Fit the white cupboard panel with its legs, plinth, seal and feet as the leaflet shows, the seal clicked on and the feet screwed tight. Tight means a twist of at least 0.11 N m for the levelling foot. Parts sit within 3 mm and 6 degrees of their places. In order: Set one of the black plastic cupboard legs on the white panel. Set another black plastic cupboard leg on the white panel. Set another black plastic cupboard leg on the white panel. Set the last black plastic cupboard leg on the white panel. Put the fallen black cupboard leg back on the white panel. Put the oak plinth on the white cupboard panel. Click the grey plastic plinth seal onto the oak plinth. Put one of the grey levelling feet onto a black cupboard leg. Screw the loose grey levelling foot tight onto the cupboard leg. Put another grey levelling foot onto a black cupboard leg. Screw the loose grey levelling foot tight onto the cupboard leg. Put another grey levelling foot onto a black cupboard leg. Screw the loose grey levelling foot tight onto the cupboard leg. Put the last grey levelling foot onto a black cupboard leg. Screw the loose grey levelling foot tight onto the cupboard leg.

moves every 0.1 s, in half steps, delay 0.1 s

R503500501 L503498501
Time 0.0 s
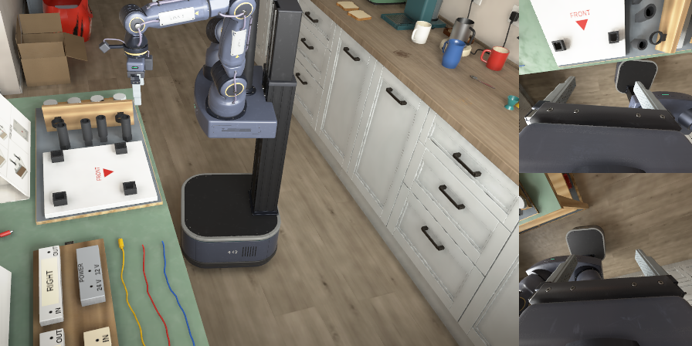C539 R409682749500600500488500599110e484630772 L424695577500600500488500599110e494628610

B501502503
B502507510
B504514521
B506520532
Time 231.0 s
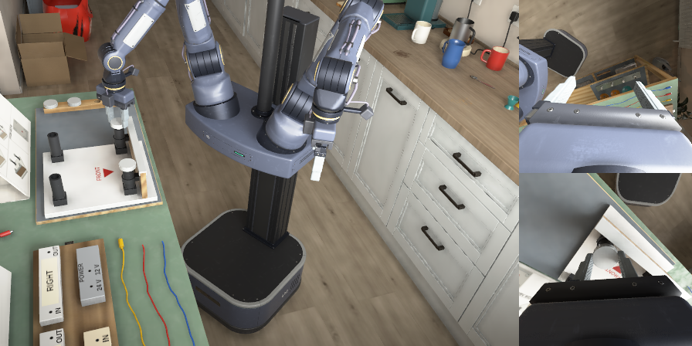C539 R405726580499600500590501456051e452609604 L548675479500600500487500401110e573608553

R499500503500476500500
R499500503500430500500
R501498502499398498500
R501498504499386498500
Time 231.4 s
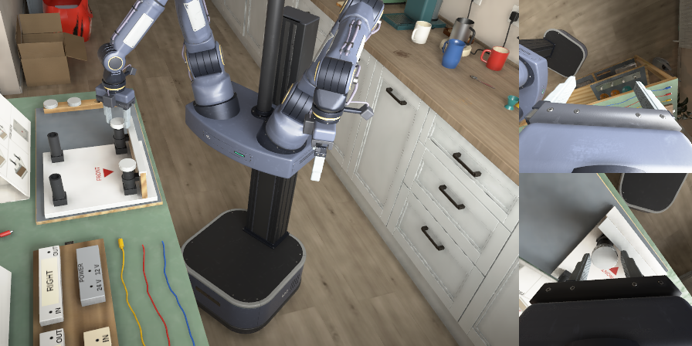C539 R405727580499600501594501467055e450609606 L548675479500600500487500401110e573608553

R501498502500384500500
R501498502500384500500
R501498502500384500500
R501500502500384500500
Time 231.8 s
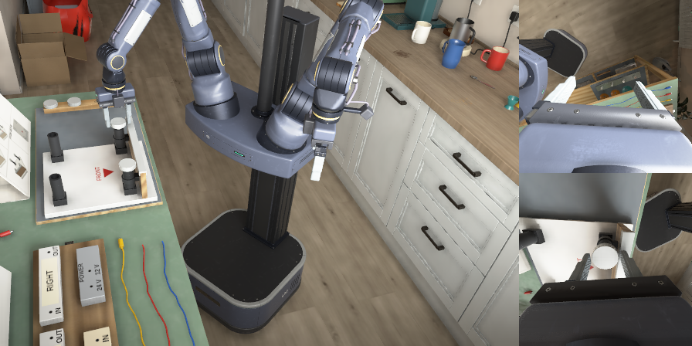C539 R405726580500600500583500555055e444609614 L548675479500600500487500401110e573608553

R501500502499382498500
R501498502499386498500
R501498502500386500500
R501498502500382500500
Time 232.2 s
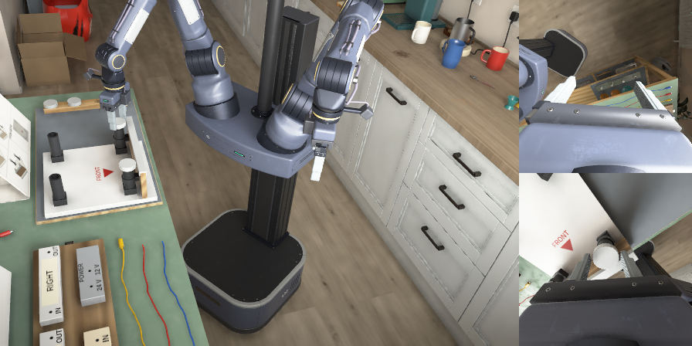C539 R405726580500600500515500599055e439609620 L548675479500600500487500401110e573608553

R501498502500382500500
R501498502500384500500
R501500504500384500500
R501500504500386500500
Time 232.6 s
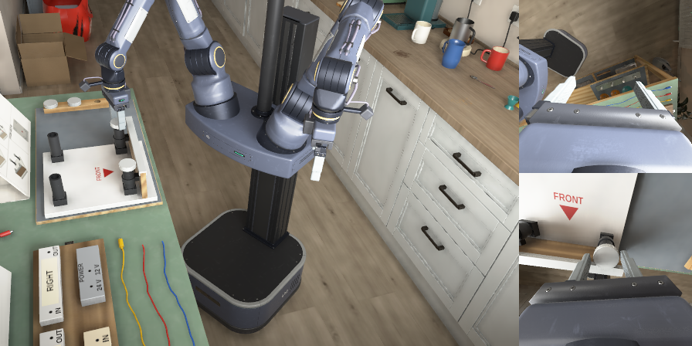C539 R405726580500600500436500577055e436610624 L548675479500600500487500401110e573608553

R501498502500384500500
R501498502500384500500
R501498502500382500500
R501498502500384500500
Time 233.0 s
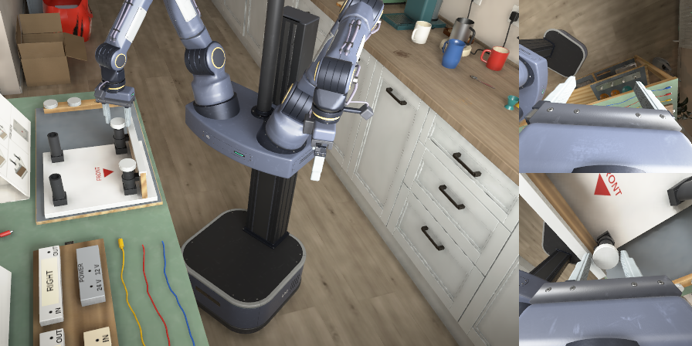C539 R405726580500600500400500504055e433611627 L548675479500600500487500401110e573608553

R501498502500386500500
R501500502500384500500
R501500502500384500500
R501500502500386500500
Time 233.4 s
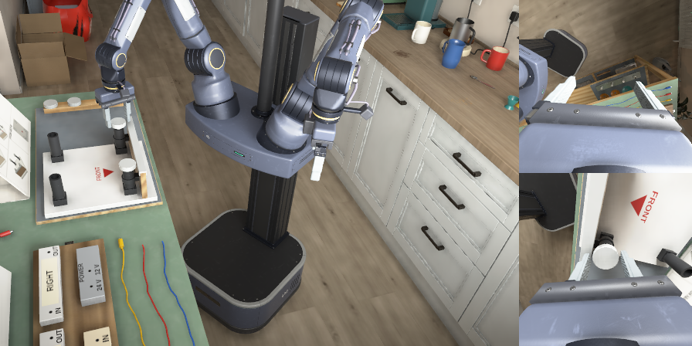C539 R405726580500600500430500429055e431612629 L548675479500600500487500401110e573608553

R501498502500386500500
R501498502500384500500
R503498501500406500500
R501498502500452500500
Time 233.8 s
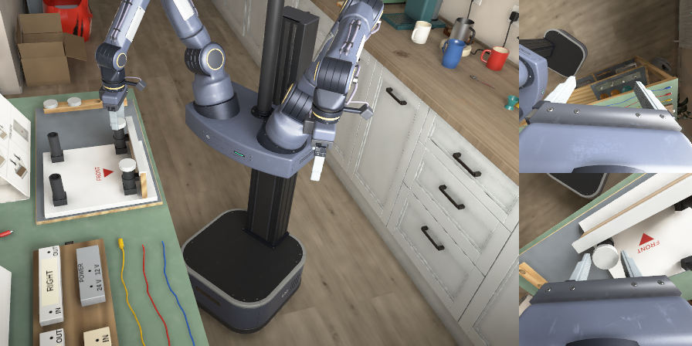C539 R405726580500600500504501400055e429613631 L548675479500600500487500401110e573608553

R501500502500486500500
hold
R503500501500500500487
hold
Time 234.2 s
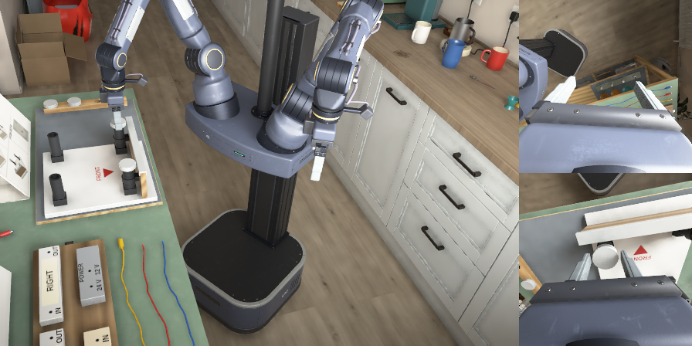C539 R405726580500600501526501404055e429613632 L548675479500600500487500401110e573608553

R501498502
hold
hold
hold
R501498502498526501496
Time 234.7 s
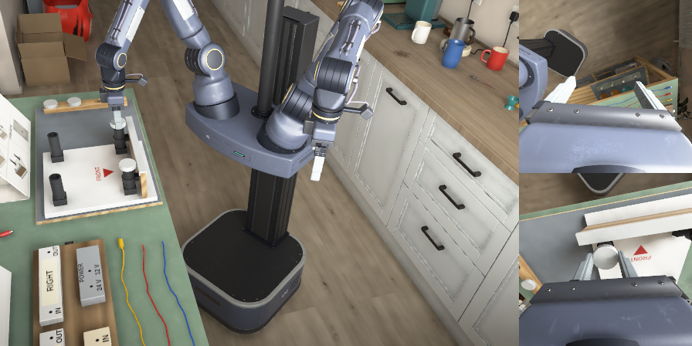C539 R405726580500600501526501403046e429613632 L548675479500600500487500401110e573608553

R501500502498570501500
R501500502500604500500
R501500502500614500500
R501500502500616500500
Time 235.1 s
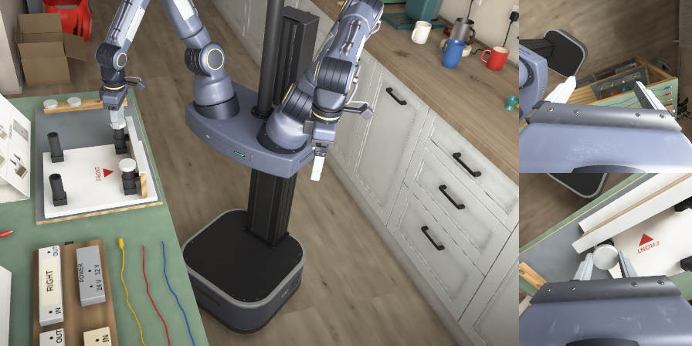C539 R405726580500600500484500401046e430613631 L548675479500600500487500401110e573608553

R501500502500616500500
R501500502500616500500
R503500501500618500500
R503500501500616500500
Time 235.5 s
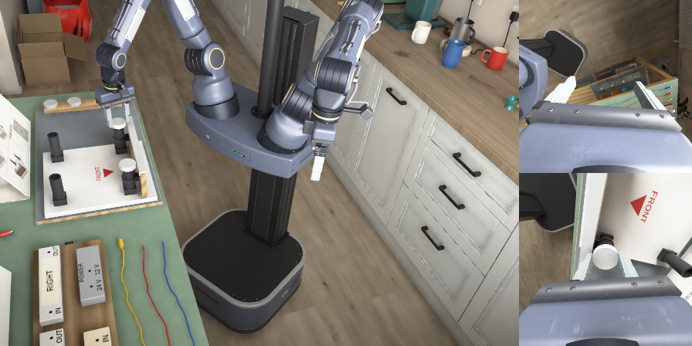C539 R405726580500600500416500446046e431612629 L548675479500600500487500401110e573608553

R503500501500618500500
R501500502500618500500
R501500502499618498500
R501500502499616498500e515494480
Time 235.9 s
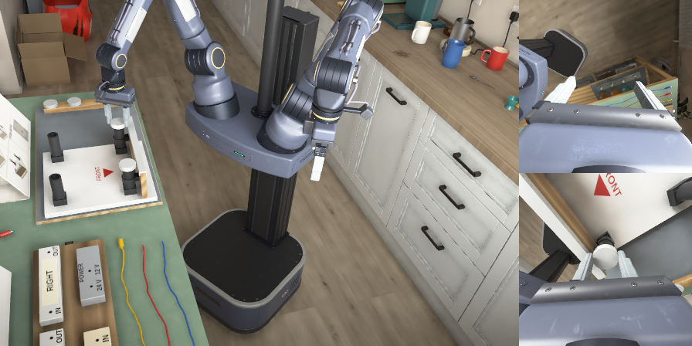C539 R405726580500600500403500525046e434611626 L548675479500600500487500401110e573608553

R503500501499618498500
R503500501500618500500
R503500501500616500500
R503500501499618498500
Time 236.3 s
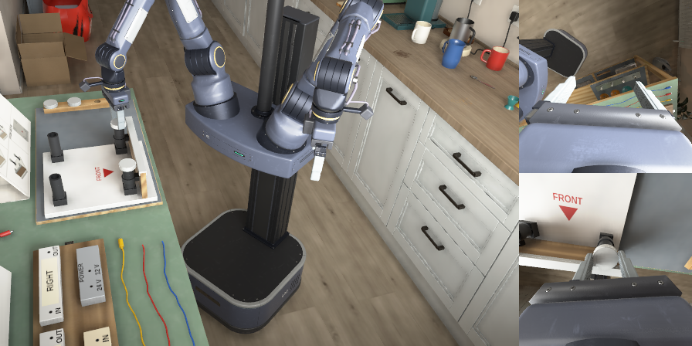C539 R405726580500600500454500589046e437610623 L548675479500600500487500401110e573608553

R503500501497616499500
R503500501498614501500
R501500502500616500500
R501500502500616500500
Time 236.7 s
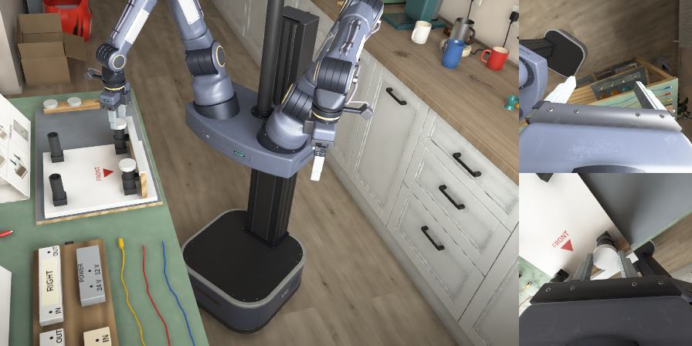C539 R405727580500600500536500593046e440609619 L548675479500600500487500401110e573608553

R501500502500618500500
R501500502498616501500
R501500502498614501500
R501500502500616500500
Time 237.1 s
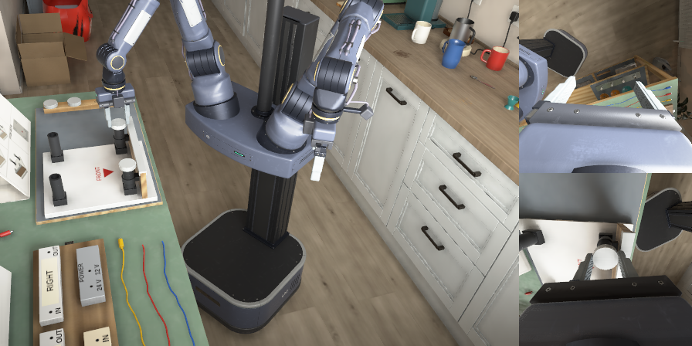C539 R405727580500600500593500536046e444609613 L548675479500600500487500401110e573608553

R501500502500616500500
R501500502500592500510
R503500501500544500509
R501500502500512500500
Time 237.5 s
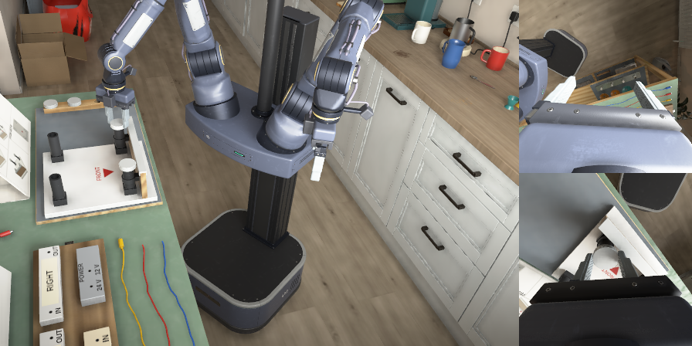C539 R405727580499600500592501460046e450609605 L548675479500600500487500401110e573608553

hold
hold
R501498502
hold
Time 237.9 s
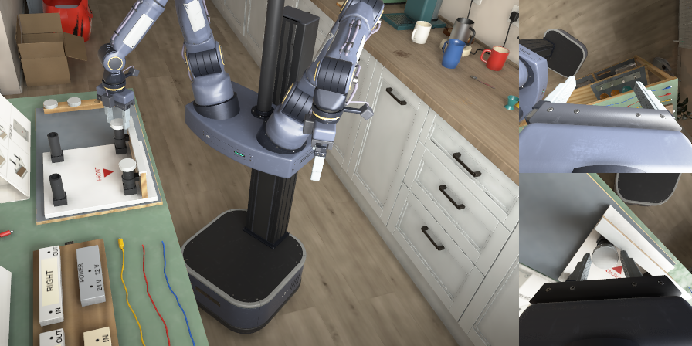C539 R405727580499600500589501455055e451609605 L548675479500600500487500401110e573608553

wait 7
R499500503
hold
hold
hold
R501498504500454500500
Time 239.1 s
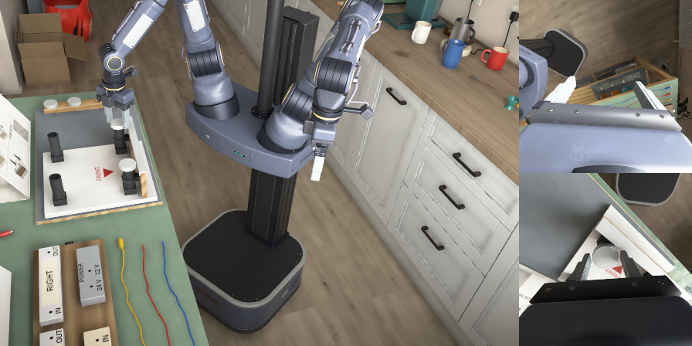C539 R405727580499600500590501456055e450609605 L548675479500600500487500401110e573608553

R501498504500408500500
R501500502500388500500
R501500502500386500500
R501498502500384500500
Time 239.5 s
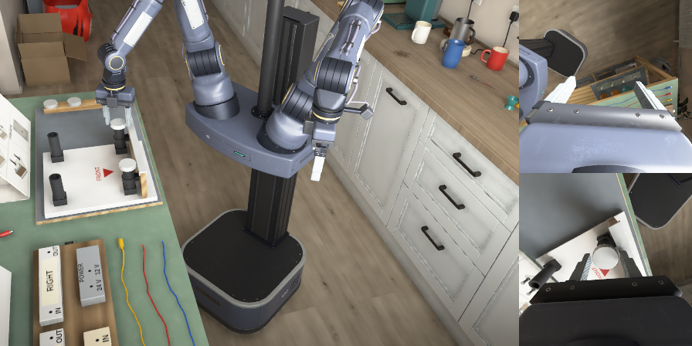C539 R405727581499600500600501507055e447609610 L548675479500600500487500401110e573608553

R501498502500382500500
R501498502500382500500
R501498502500382500500
R501498502500384500500
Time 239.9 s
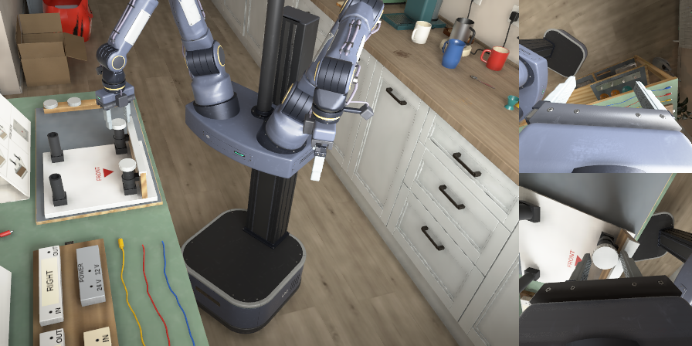C539 R405727580500600500570501571055e441609617 L548675479500600500487500401110e573608553

R501498502500384500500
R501498502500384500500
R501498502502384499500
R501498502502386499500
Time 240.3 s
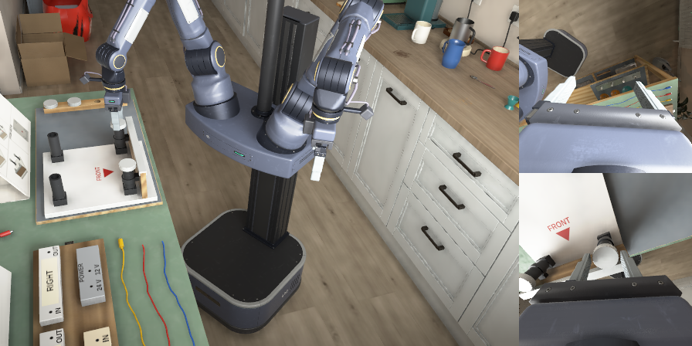C539 R405727580500600499483500599055e437610622 L548675479500600500487500401110e573608553

R501500502500386500500
R501500504500384500500
R503498503500384500500
R503498501500384500500
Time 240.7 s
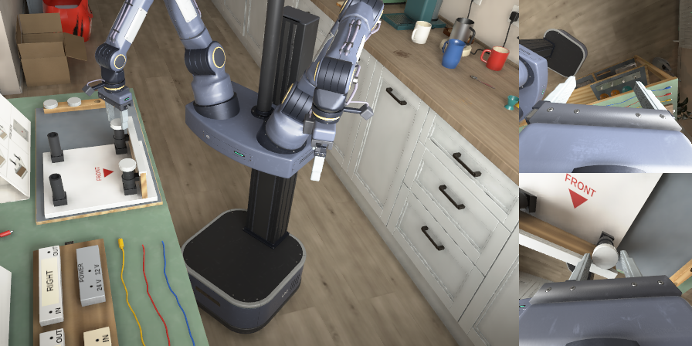C539 R405727581500600500416500554055e434611625 L548675479500600500487500401110e573608553

R501498502500384500500
R499498503500384500500
R501498502500386500500
R501498502500384500500
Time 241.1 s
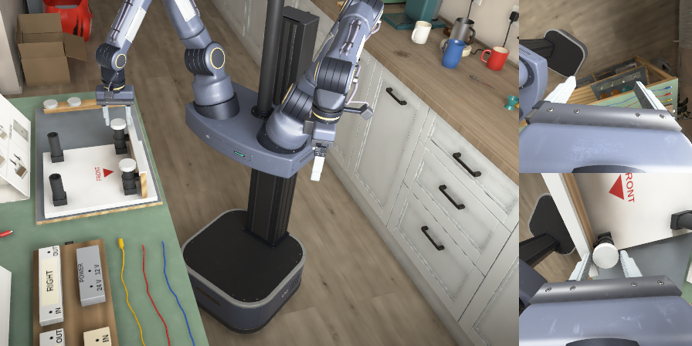C539 R405726581500600500401500484055e432612628 L548675479500600500487500401110e573608553

R501498502500384500500
R501500502500384500500
R501500502500384500500
R501498502500384500500
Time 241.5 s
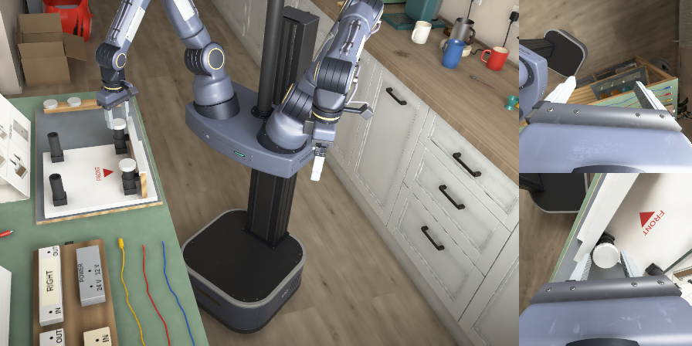C539 R405726581500600500455500411055e430613630 L548675479500600500487500401110e573608553

R501498502500390500500
R501498502500430500500
R503500501
R503500501500496500500
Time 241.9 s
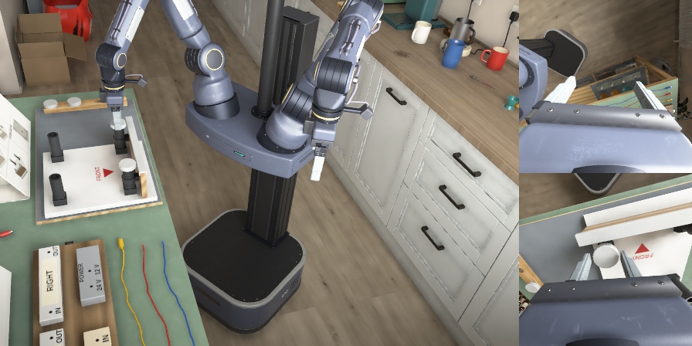C539 R405726581500600501524501403055e428614632 L548675479500600500487500401110e573608553

R503500501500500500487
R501498502
hold
hold
hold
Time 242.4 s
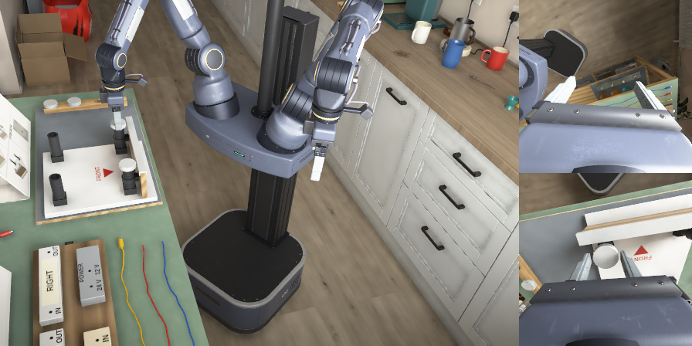C539 R405726581500600501526501403055e428614632 L548675479500600500487500401110e573608553

hold
R501500502498508501500
R501500502498546501500
R501500502500588500500
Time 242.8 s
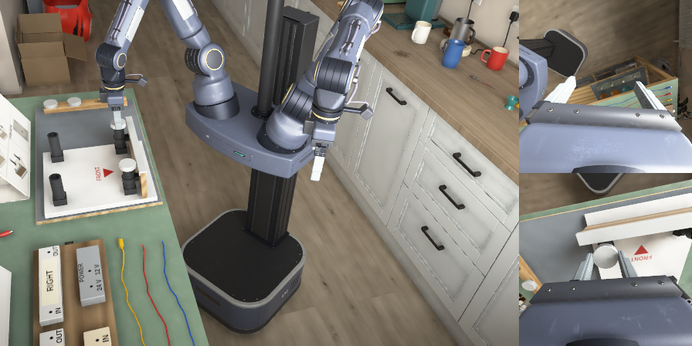C539 R405726581500600500524500403046e428613632 L548675479500600500487500401110e573608553

R501500502500612500500
R501500502500618500500
R501500502500618500500
R501500502500618500500
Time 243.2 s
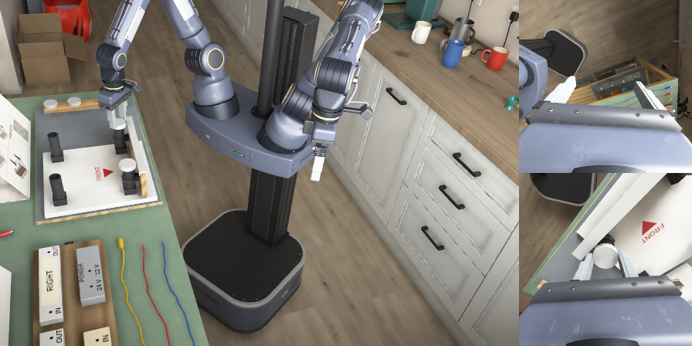C539 R405726581500600500455500411046e430613630 L548675479500600500487500401110e573608553

R501500502500616500500
R501500502500616500500
R501500502500618500500
R501500502500618500500
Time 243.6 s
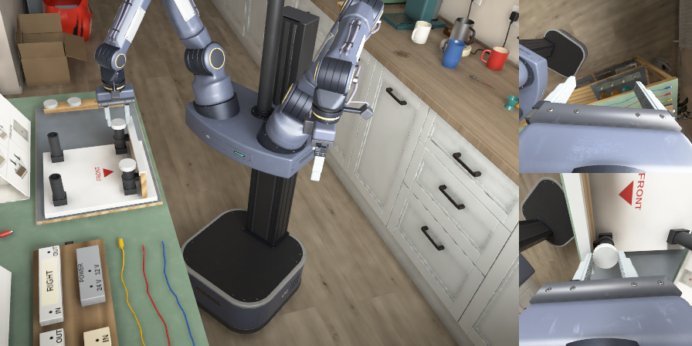C539 R405727581501600500404501473046e432612628 L548675479500600500487500401110e573608553

R501500502500618500500
R501500502501616502500
R501500502501616502500e516494480
R501500502500616500500
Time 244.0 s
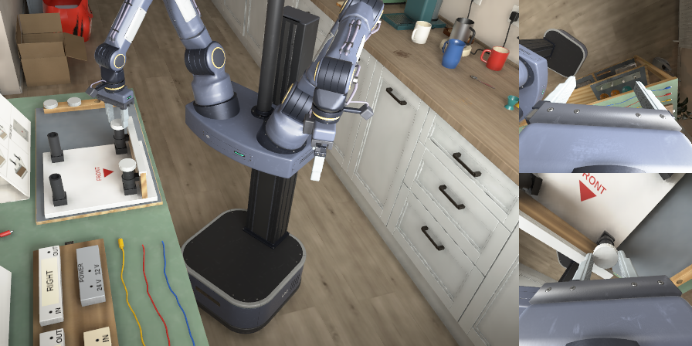C539 R405727580501600500416501555046e434611626 L548675479500600500487500401110e573608553

R501500502500618500500
R501500502500614500500
R501500502500616500500
R501500502500618500500
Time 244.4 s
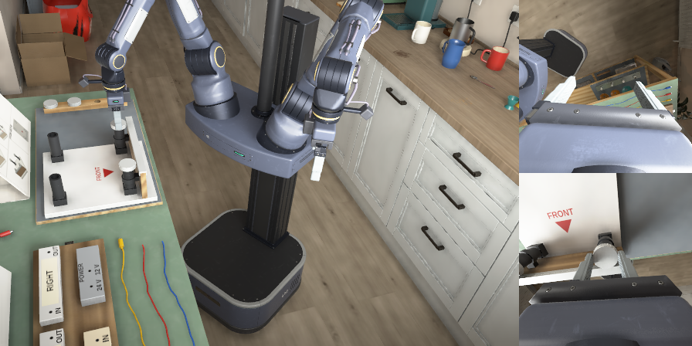C539 R405727580500600499483501599046e437610622 L548675479500600500487500401110e573608553

R501500502500614500500
R501500502500616500500
R501500502500616500500
R501500502502618499500
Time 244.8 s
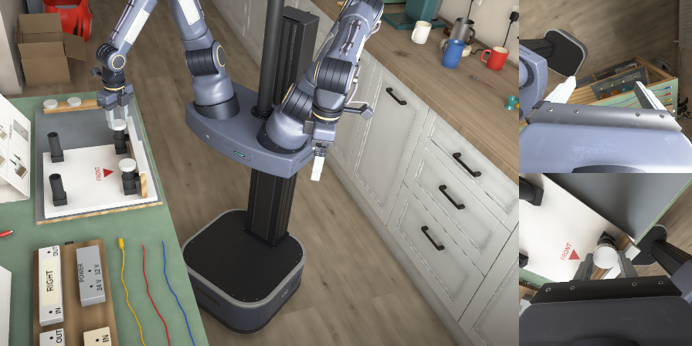C539 R405727580500600499562501578046e441609618 L548675479500600500487500401110e573608553

R501500502500616500500
R501500504500618500500
R501500504500616500500
R501500502500610500510
